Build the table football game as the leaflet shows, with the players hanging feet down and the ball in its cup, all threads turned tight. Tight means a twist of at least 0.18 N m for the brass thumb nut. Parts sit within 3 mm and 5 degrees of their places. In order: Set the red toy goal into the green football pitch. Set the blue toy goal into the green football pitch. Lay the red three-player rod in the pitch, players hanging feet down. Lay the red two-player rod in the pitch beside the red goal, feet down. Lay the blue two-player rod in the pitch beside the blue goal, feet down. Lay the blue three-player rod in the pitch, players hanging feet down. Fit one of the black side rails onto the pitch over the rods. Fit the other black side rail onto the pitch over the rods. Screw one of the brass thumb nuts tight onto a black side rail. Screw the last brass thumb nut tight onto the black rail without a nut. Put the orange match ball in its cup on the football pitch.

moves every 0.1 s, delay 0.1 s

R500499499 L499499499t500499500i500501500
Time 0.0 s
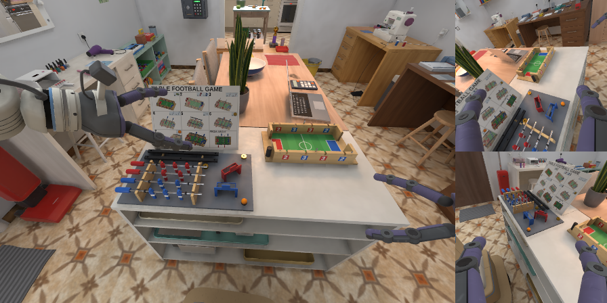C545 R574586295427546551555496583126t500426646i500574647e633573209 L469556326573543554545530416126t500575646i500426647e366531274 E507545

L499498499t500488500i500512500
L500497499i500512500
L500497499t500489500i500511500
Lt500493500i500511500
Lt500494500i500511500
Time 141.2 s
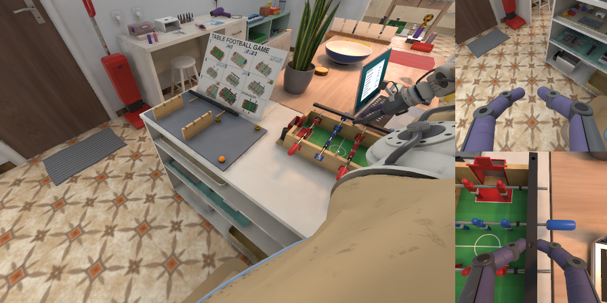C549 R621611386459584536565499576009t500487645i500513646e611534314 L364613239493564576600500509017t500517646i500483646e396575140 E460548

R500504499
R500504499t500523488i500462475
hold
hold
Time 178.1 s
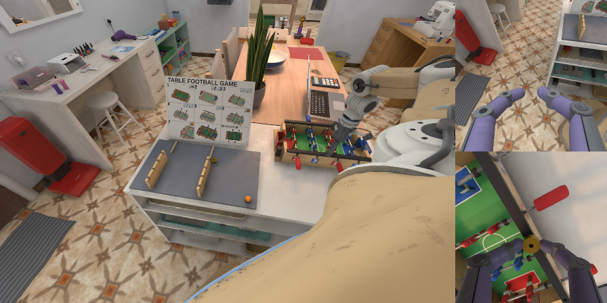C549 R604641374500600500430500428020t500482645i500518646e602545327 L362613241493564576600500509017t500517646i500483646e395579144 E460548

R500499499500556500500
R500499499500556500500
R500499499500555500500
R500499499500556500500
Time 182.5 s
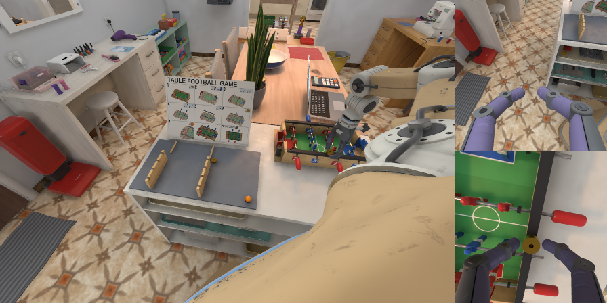C549 R604642374501600499509499400031t500476646i500524646e602545327 L362613241493564576600500509017t500517646i500483646e395579144 E460548

R500499499501445500500
R500498499500445500500
R501498499500444500500
R500499499500445500500
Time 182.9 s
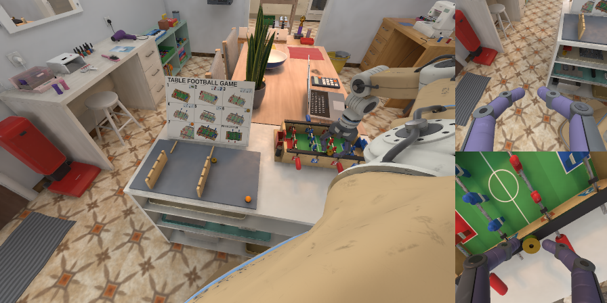C549 R604642374501600500578500438031t500476646i500524646e602545327 L362613241493564576600500509017t500517646i500483646e395579144 E460548

R500499499500448500500t500506500i500496501
R500498498500465500500
R500498498500485500500t500506500i500496500
R500498499500494500500t500506500i500494500
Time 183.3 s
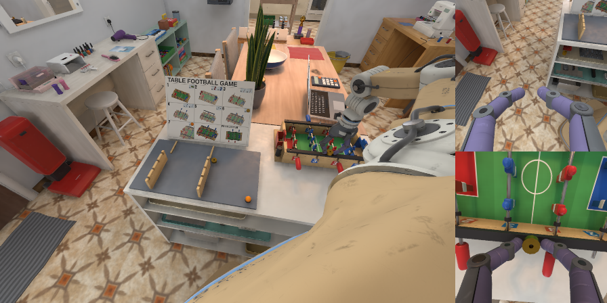C549 R603642374500600500600500494024t500480646i500521647e602544326 L362613241493564576600500509017t500517646i500483646e395579144 E460548

R500499499500496500500t500501500i500494500
R501499499500497500500t500502499i500498499
R501499499500501500500t500506497i500492497
R500499499500520500500t500512495i500487494
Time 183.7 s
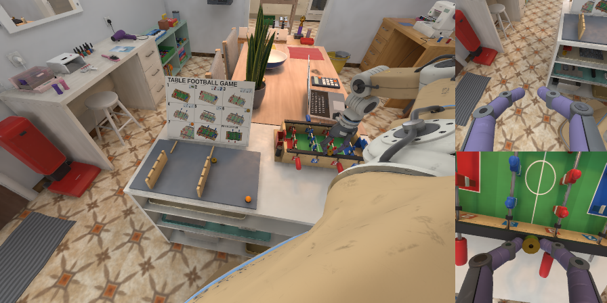C549 R604642374500600500600500499021t500481647i500519647e602544327 L362613241493564576600500509017t500517646i500483646e395579144 E460548

R500498499500542500500t500514495i500484494
R500498499500554500500t500513495
R500498499501554500500
R500498498501555500500i500484494
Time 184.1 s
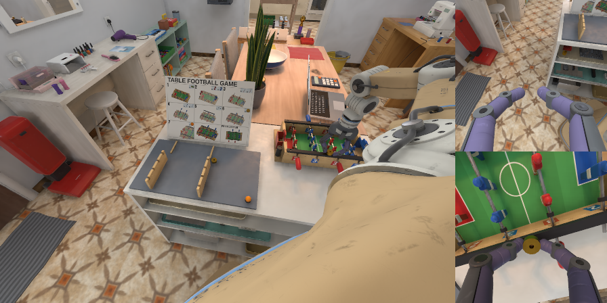C549 R603642374500600500582500442019t500483646i500518646e602545327 L362613241493564576600500509017t500517646i500483646e395579144 E460548

R500498498500555500500
R500498498500555500500
R500498498500556500500
R500498498500555500500
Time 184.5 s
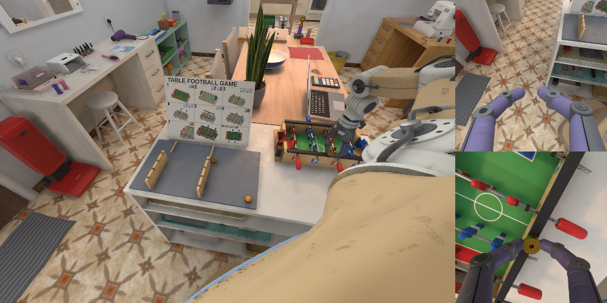C549 R604642374500600500515500401019t500483646i500518646e602545326 L362613241493564576600500509017t500517646i500483646e395579144 E460548

R500498499500555500500
R500498499500555500500
R499498499500555500500
R499498499500556500500
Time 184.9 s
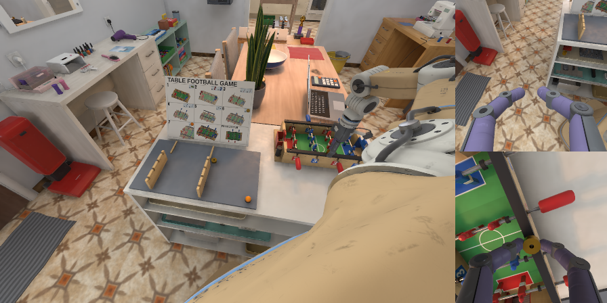C549 R604642374500600500439500421019t500483646i500518647e602545327 L362613241493564576600500509017t500517646i500483646e395579144 E460548

R500498499500555500500
R499498499500555500500
R499498499500555500500
R500498499501556500500
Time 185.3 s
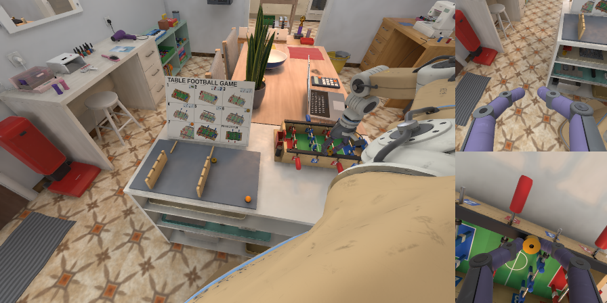C549 R604642374500600499401500489019t500483646i500518646e602545327 L362613241493564576600500509017t500517646i500483646e395579144 E460548

R500498499501555500500
R500498499500554500500
R500498499500555500500
R500498499500556500500
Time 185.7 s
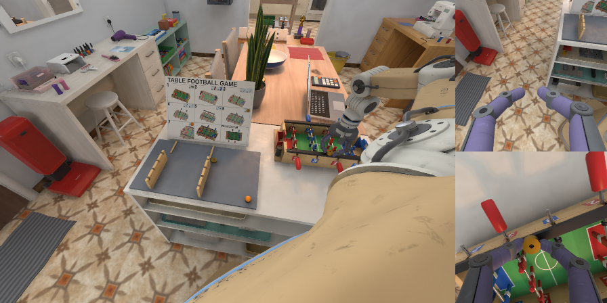C549 R604642374500600500423500564019t500483646i500518646e602545327 L362613241493564576600500509017t500517646i500483646e395579144 E460548

R500498500500556500500
R500498500500556500500
R500498499500555500500
R500498499500555500500
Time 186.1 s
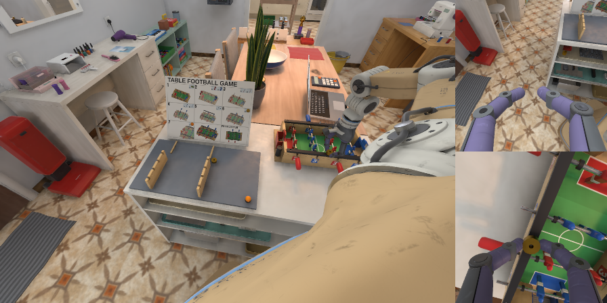C549 R603642374500600500494500600019t500483646i500518646e602545327 L362613241493564576600500509017t500517646i500483646e395579144 E460548

R500498499500556500500
R500498499500555500500
R501498499500551499500
R501498499500533499500
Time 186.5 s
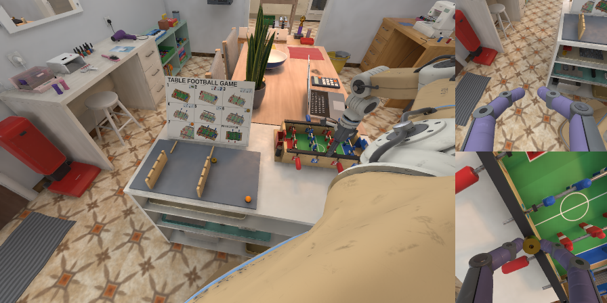C549 R603642374499600500567501574019t500483646i500518646e602545327 L362613241493564576600500509017t500517646i500483646e395579144 E460548

hold
hold
hold
R500498499501498500500t500506498i500492497
R500498499501494500500t500501500i500499500
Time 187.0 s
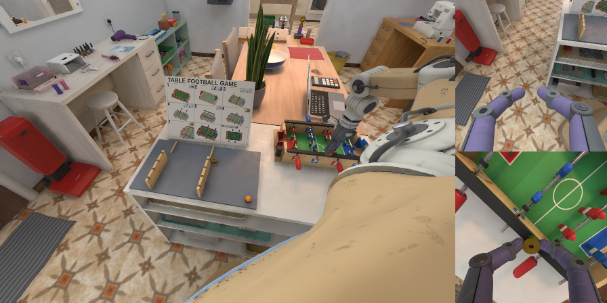C549 R604642374500600500581500559019t500483646i500518646e602545327 L362613241493564576600500509017t500517646i500483646e395579144 E460548

R501498499500476500500t500498500i500502500
R501498499500457500500t500496500i500504500
R500499499500447500500t500494500i500506500
R500499499500446500500t500495499
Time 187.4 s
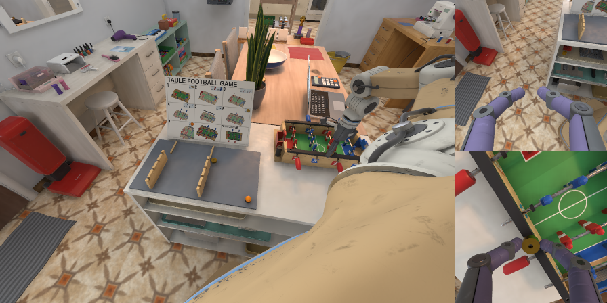C549 R604642374500600500556500583024t500479647i500520647e602544327 L362613241493564576600500509017t500517646i500483646e395579144 E460548

R500499498500445500500i500503500
R500498498500445500500t500499500
R500498499500445500500t500501500
R500498499500445500500
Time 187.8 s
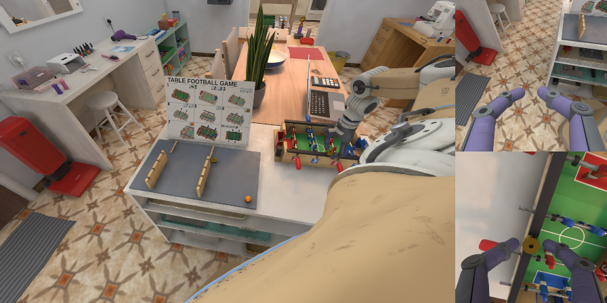C549 R604642374500600500480500598034t500474646i500524647e602544326 L362613241493564576600500509017t500517646i500483646e395579144 E460548

R500499499500445500500i500499500
R500498499500446500500
R500498498500445500500
R500498498500445500500
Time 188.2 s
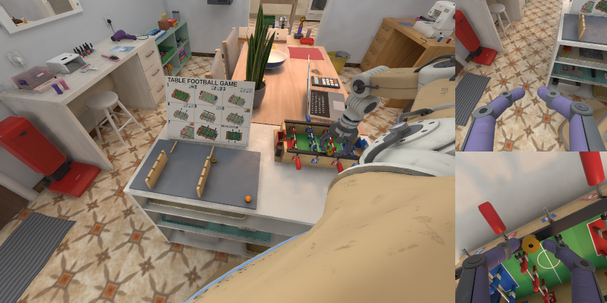C549 R604642374500600500416500554032t500475646i500524647e602545327 L362613241493564576600500509017t500517646i500483646e395579144 E460548

R500499499500444500500
R500499499500445500500
R500498499500445500500
R500498499500445500500
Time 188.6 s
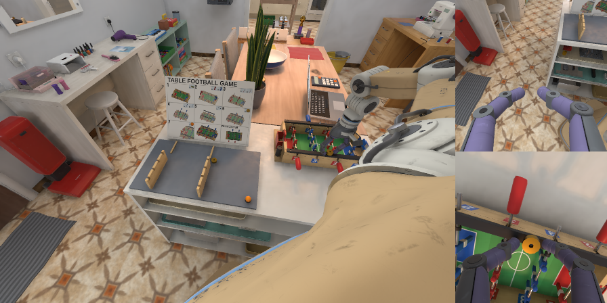C549 R604642374500600499403500478032t500475646i500524647e602545327 L362613241493564576600500509017t500517646i500483646e395579144 E460548

R500499499500445500500
R500499498500444500500
R500498498501444500500
R500498499501445500500
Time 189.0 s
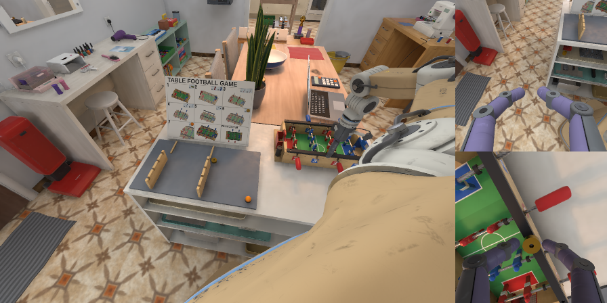C549 R604642374500600499449499414032t500476646i500524647e602545327 L362613241493564576600500509017t500517646i500483646e395579144 E460548

R500498499500446500500
R500499499500445500500
R500499499500445500500
R500498499500446500500
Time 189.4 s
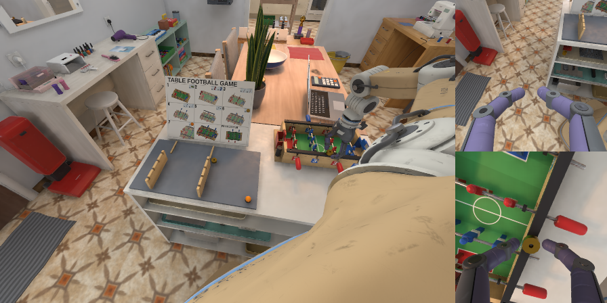C549 R604642374500600500527500404032t500476646i500524647e602545327 L362613241493564576600500509017t500517646i500483646e395579144 E460548

R500498498500445500500
R500498498500448500500t500505500i500495500
R500498499500465500500
R500498499500485500500i500495500
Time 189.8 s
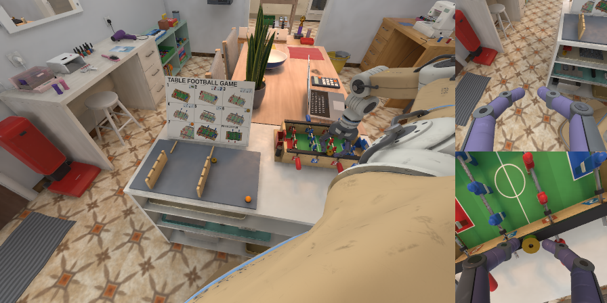C549 R604642374501600500587499451030t500476646i500523647e602544327 L362613241493564576600500509017t500517646i500483646e395579144 E460548

R500499499501495501500t500505500i500495500
R500499499501497501500t500502500i500497499
R500498499500497500500t500505498i500490496
R500498499500501500500t500509496i500484494
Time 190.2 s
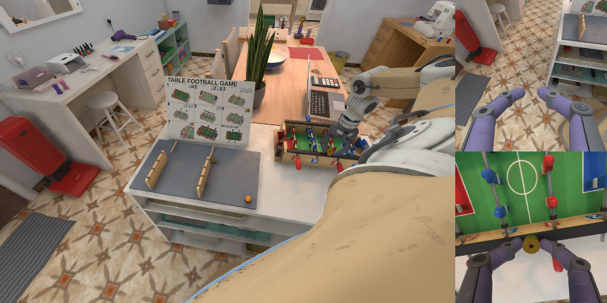C549 R603642374500600501593500464023t500481646i500520647e602544327 L362613241493564576600500509017t500517646i500483646e395579144 E460548

R500499499500521500500t500510496i500483494
R500498499500542500500t500510496i500483494
R500498499500553500500
R500498499500555500500
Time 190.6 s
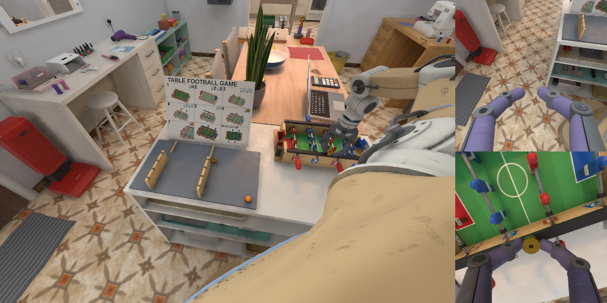C549 R604642374500600500579500439020t500482646i500518646e602544327 L362613241493564576600500509017t500517646i500483646e395579144 E460548

R500498499500556500500
R500498499500557499500
R500498499500556499500
R500498499500556500500
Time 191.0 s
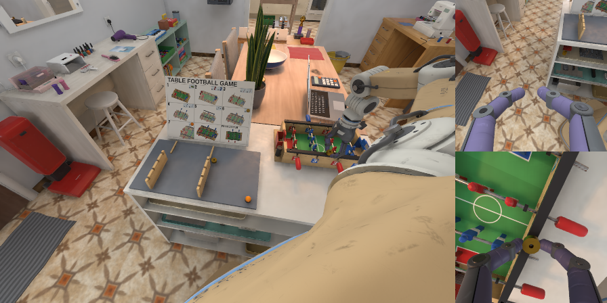C549 R604642374500600500510500400020t500482645i500518646e602545327 L362613241493564576600500509017t500517646i500483646e395579144 E460548

R500498499500557500500
R500498499500557500500
R500498499501556500500
R500498499501556500500
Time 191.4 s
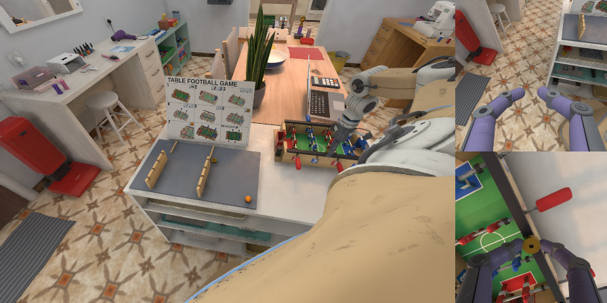C549 R604642374500600499434500425020t500482645i500518646e602545327 L362613241493564576600500509017t500517646i500483646e395579144 E460548

R500498499500556500500
R500498499500555500500
R500498499500557500500
R500498499500557500500
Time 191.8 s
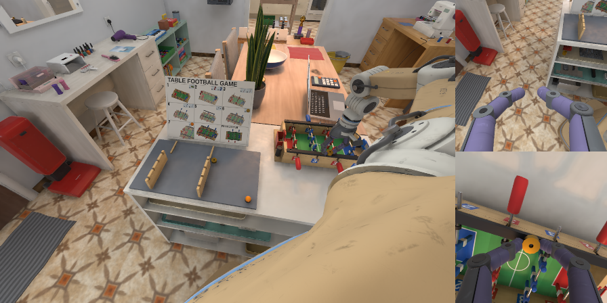C549 R603642374500600500400500496020t500482645i500518646e602545327 L362613241493564576600500509017t500517646i500483646e395579144 E460548

R500498499500557500500
R500498499500556500500
R500498499500555500500
R500498499500556500500
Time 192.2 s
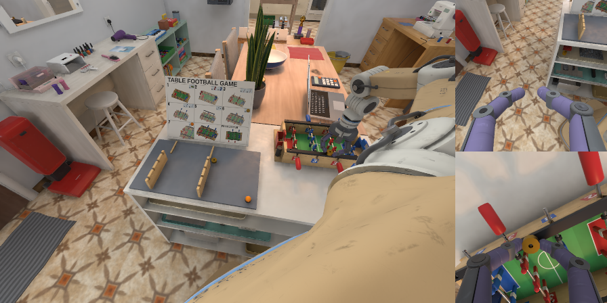C549 R603642374500600500429500571020t500481646i500517646e602545327 L362613241493564576600500509017t500517646i500483646e395579144 E460548

R500498498500556500500
R500498498500556500500
R500498498500556500500
R500498499500557500500
